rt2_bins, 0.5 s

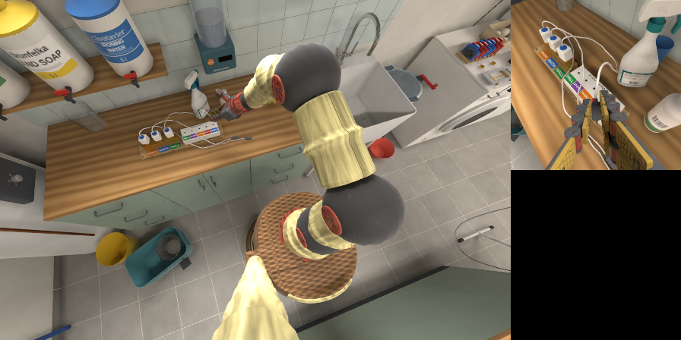R 628 259 204, 37 60 -71, 85 -52 0, 13. Camera 32 182 976, 35 -7 -93, -20 -98 0

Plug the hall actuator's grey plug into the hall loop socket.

0 141 206 102 189 92 107 255
